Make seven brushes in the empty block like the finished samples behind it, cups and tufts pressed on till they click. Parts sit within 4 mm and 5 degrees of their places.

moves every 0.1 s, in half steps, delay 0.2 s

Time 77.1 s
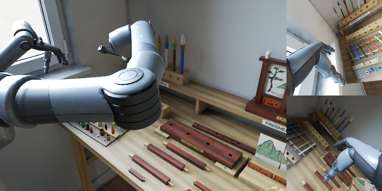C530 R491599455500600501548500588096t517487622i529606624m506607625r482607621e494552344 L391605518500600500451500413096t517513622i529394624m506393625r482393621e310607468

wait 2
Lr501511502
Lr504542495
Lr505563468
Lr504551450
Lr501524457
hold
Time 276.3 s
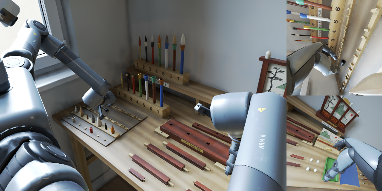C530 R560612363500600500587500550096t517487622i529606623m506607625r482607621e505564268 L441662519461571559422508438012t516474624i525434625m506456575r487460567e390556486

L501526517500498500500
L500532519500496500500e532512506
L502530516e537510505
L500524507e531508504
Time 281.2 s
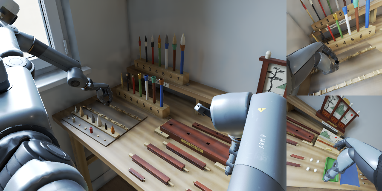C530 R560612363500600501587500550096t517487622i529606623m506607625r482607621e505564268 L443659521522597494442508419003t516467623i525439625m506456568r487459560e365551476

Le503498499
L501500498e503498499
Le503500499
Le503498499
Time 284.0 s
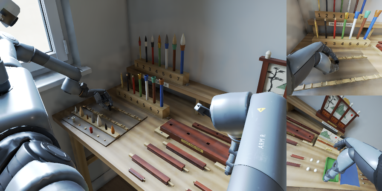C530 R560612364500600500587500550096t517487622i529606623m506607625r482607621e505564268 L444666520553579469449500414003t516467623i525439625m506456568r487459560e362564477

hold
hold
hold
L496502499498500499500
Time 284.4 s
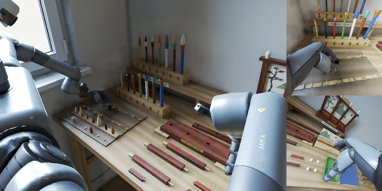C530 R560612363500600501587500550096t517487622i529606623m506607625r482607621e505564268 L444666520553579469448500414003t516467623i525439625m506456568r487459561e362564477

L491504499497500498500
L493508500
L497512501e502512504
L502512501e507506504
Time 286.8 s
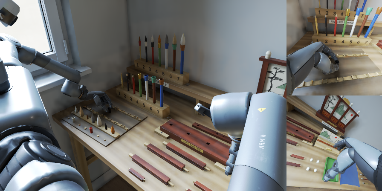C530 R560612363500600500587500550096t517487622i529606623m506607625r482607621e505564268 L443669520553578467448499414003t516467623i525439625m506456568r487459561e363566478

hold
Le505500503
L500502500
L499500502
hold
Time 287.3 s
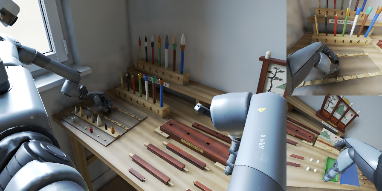C530 R560612363500600500587500550096t517487622i529606623m506607625r482607621e505564268 L443670520553578467448499414003t516467623i525439625m506456568r487459561e363566478

L500498500
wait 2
Lt500498500i500502500
Lt499500500i500501500
Lt500501500i500499500
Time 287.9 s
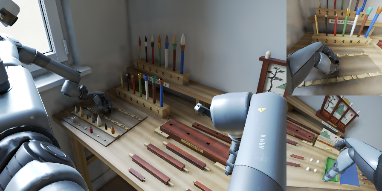C530 R560612363500600501587500550096t517487622i529606623m506607625r482607621e505564268 L443670520553578467448499414003t516467623i525439625m506456568r487459561e363566478

Lt500502500i500498500
Lt501502500i500497500
Lt500503500i500497500
Lt501505500i501496500m500500502r500501502
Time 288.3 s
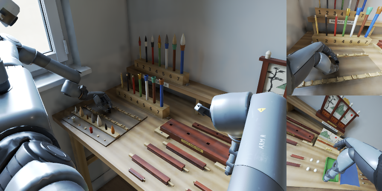C530 R560612363500600500587500550096t517487622i529606623m506607625r482607621e505564268 L443670520553578467448499414006t516469624i525437625m506456568r487459561e363566478

Lm500500504r500501504
Lm500500505
Lm500500504r500500503
hold
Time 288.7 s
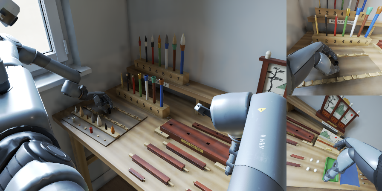C530 R560612363500600500587500550096t517487622i529606623m506607625r482607621e505564268 L443670520553578467448499414013t517474624i525433625m506456571r487460564e363566478

hold
L496488502m500500501r500500501
L492474504
L488460507
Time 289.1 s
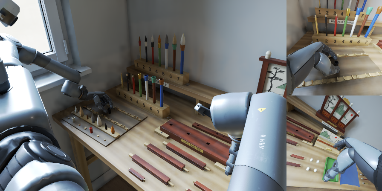C530 R560612363500600500587500550096t517487622i529606623m506607625r482607621e505564268 L443669520553578467448499414013t517474624i525433625m506456574r487460566e363565478

L488448507
L491428503502500501500
L496416499502500504500e543400483
L504428498506496513500
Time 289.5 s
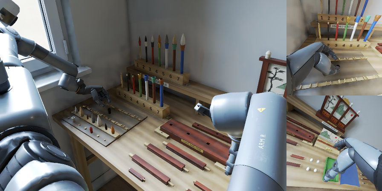C530 R560612363500600500587500550096t517487622i529606623m506607625r482607621e505564268 L440657522553579468449500414013t517474624i525433625m506456575r487460567e367552476

L509452494511490524500
L508476491512488529500
L510486492512488529500
L513492492512490529500
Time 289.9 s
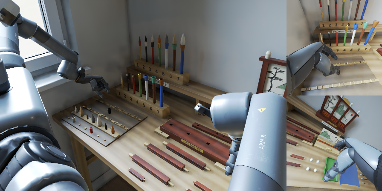C530 R560612363500600500587500550096t517487622i529606623m506607625r482607621e505564268 L441646521542588477454498411013t517474624i525433625m506456575r487460567e376534471

L513494492514490530500
L513494492514488530500
L515492491514488530500e579464475
L516492494515488529500e535484487
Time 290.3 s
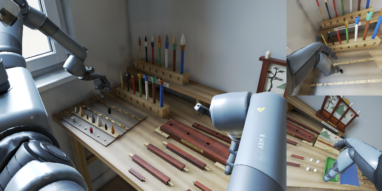C530 R560612363500600500587500550096t517487622i529606623m506607625r482607621e505564268 L443644520523597489462498407013t517474624i525433625m506456575r487460567e390525467

L513492494513490528500e498498499
L507494493509492523500e496502502
L505496496506494516500e501502503
hold
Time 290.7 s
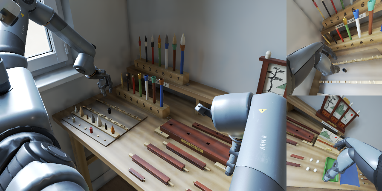C530 R560612363500600500587500550096t517487622i529606623m506607625r482607621e505564268 L445643519503600499470500405013t517474624i525433625m506456575r487460567e394523465

L503498499
L500500500500500500500
hold
hold
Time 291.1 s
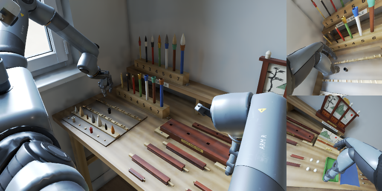C530 R560612363500600501587500550096t517487622i529606623m506607625r482607621e505564268 L445642519499600500471500404013t517474624i525433625m506456575r487460567e394524466

L500496500e492502502
L500494500e483504503
hold
hold
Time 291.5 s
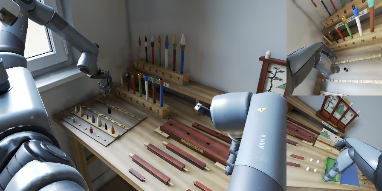C530 R560612363500600501587500550096t517487622i529606623m506607625r482607621e505564268 L445642519500600500471500404013t517474624i525433625m506456575r487460567e392524466

hold
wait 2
L496496502
L493492507502498501500e489498498
L489486510504498501500e483498496
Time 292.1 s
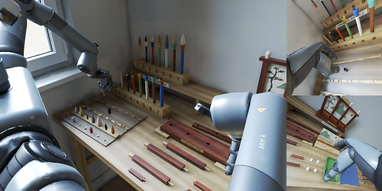C530 R560612363500600500587500550096t517487622i529606623m506607625r482607621e505564268 L445642519499600500471500404013t517474624i525433625m506456575r487460567e392524466

L484482513504496501500e480496494
L480476516506496502500e474494492
L476474515507496500500e468494491
L473474516506494499500e463496490
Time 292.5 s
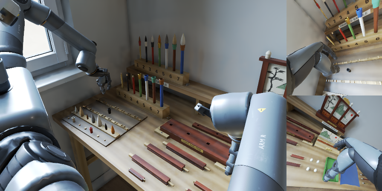C530 R560612363500600500587500550096t517487622i529606623m506607625r482607621e505564268 L442638522499600503473503404013t517474624i525433625m506456575r487460567e387523465

L470474516504494501500e461500491
L470476514504494501500e456502490
L471480507504494501500e455508492
L473484504503494499500e455512492
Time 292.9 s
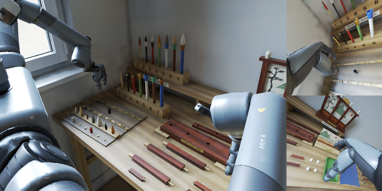C530 R560612363500600501587500550096t517487622i529606623m506607625r482607621e505564268 L436633525499600507477507403013t517474624i525433625m506456575r487460567e379523463

L477488499e454516494
L482494495500496500500e454520496
L488500490498496499500e460524500
L494504484e462526499
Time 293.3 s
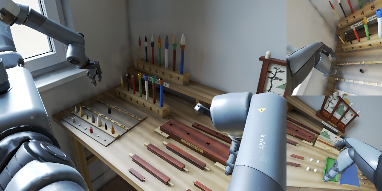C530 R560612363500600501587500550096t517487622i529606623m506607625r482607621e505564268 L431630525499600509480508402013t517474624i525433625m506456575r487460567e369526461

L500506481496502499500e466528501
L505508477494504498500e471530505
L511508476496504499500e475528505
L515510474496504499500e480528508
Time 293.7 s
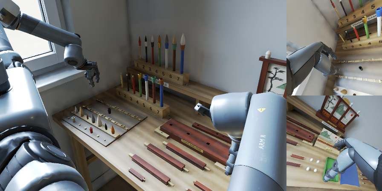C530 R560612363500600501587500550096t517487622i529606623m506607625r482607621e505564268 L430631522500600506481506402013t517474624i525433625m506456575r487460567e361532461

L516510475494506501500e483528508
L518508476494508501500e487524508
L518506476497506501500e490522508
L516504479497506501500e491518506
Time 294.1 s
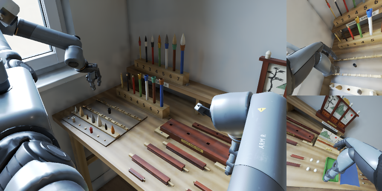C530 R560612363500600501587500550096t517487622i529606623m506607625r482607621e505564268 L434633516500600502477502403013t517474624i525433625m506456575r487460567e358538463

L515504481497506501500e497514505
L512504486498504499500e498510503
L508502491500504500500e498508503
L503500495
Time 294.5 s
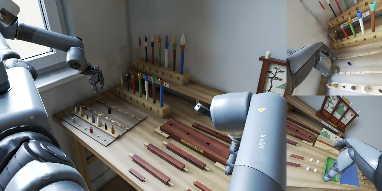C530 R560612363500600501587500550096t517487622i529606623m506607625r482607621e505565268 L437634511500600500473500404013t517474624i525433625m506456575r487460567e356541464

hold
hold
L500500500
hold
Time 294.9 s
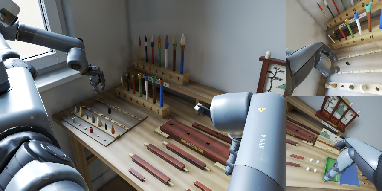C530 R560612363500600500587500550096t517487622i529606623m506607625r482607621e505564268 L438634511500600500471500404013t517474624i525433625m506456575r487460567e356541464

hold
Lt500504501i501494501m500500504
Lt500516502i502482502m500495522
Lt500529500i503469500m500473542
Lt500532497i503470497m500448543
Lt500524497i502479496m500445526
Lm500464506
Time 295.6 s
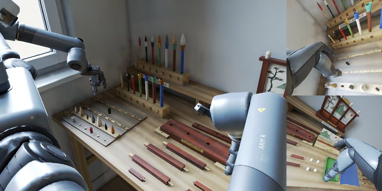C530 R560612363500600501587500550096t517487622i529606623m506607625r482607621e505564268 L438634511500600500471500404066t517500624i528403626m506432618r487460567e356541464

Lm500483500
hold
hold
L502498504m500499500
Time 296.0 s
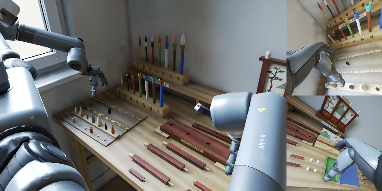C530 R560612363500600501587500550096t517487622i529606623m506607625r482607621e505564268 L438634511500600500471500404096t517513622i529393623m506394625r487460567e356541464

L504504512498498499500
L509538523
L510578528500496500500t500494502i500503501m500502500
L512596529500496500500t500488502i499508502m500508500
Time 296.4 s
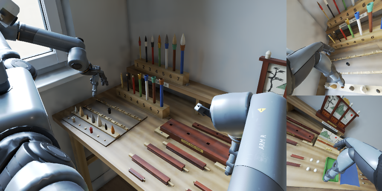C530 R560612363500600501587500550096t517487622i529606623m506607625r482607621e505564268 L439637513500600500472500404096t517513622i529393623m506393625r487460567e358543467

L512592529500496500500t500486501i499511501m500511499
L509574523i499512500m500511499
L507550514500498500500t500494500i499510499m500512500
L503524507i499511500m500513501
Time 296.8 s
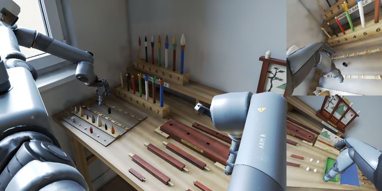C530 R560612364500600500587500550096t517487622i529606623m506607625r482607621e505564268 L441656519500600499474499403078t517499625i528406625m506404624r487460567e368551477

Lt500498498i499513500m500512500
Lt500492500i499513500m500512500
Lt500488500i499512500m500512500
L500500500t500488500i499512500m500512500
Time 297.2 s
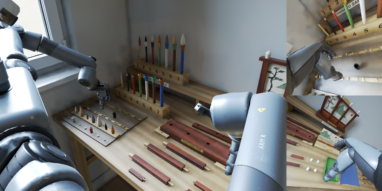C530 R560612363500600501587500550096t517487622i529606623m506607625r482607621e505564268 L441659520500600499475499403058t517494624i526421625m506419625r487460567e370553478

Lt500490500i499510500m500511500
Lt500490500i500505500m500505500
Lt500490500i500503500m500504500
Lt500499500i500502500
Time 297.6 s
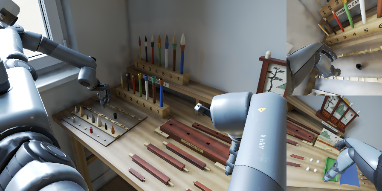C530 R560612363500600500587500550096t517487622i529606623m506607625r482607621e505564268 L441659520500600499475499403031t517480624i525433625m506432625r487460567e370553478

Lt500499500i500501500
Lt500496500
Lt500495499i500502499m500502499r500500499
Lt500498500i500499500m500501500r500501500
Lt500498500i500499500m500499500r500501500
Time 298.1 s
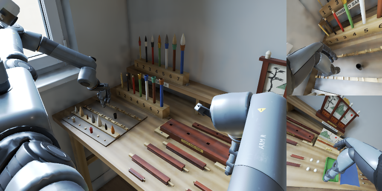C530 R560612363500600501587500550096t517487622i529606623m506607625r482607621e505564268 L441659520500600499475499403024t517475624i525435625m506434625r487460567e370553478

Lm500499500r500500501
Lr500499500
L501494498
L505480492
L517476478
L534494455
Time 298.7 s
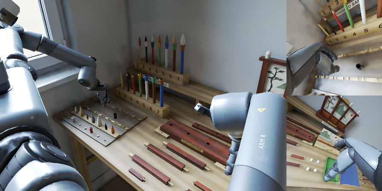C530 R560612363500600500587500550096t517487622i529606623m506607625r482607621e505564268 L441658520500600499475499403021t517472624i525434624m506435624r487459567e369552478

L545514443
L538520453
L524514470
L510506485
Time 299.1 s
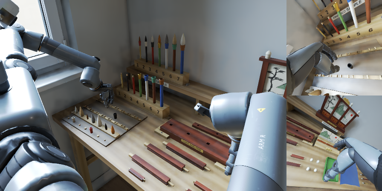C530 R560612363500600501587500550096t517487622i529606623m506607625r482607621e505564268 L449658510500600500475500403021t517472624i525434624m506434624r487459567e373555481

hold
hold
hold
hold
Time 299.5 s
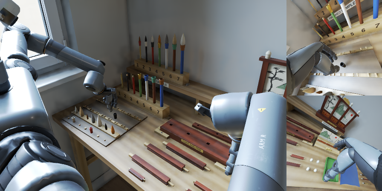C530 R560612363500600501587500550096t517487622i529606623m506607625r482607621e505564268 L451659508500600500475500403021t517472624i525434624m506434624r487459567e374556481

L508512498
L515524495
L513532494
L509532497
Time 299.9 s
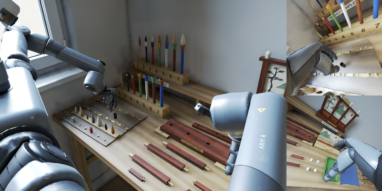C530 R560612363500600501587500550096t517487622i529606623m506607625r482607621e505564268 L452661507500600500475500403021t517472624i525434624m506434624r487459567e376558482

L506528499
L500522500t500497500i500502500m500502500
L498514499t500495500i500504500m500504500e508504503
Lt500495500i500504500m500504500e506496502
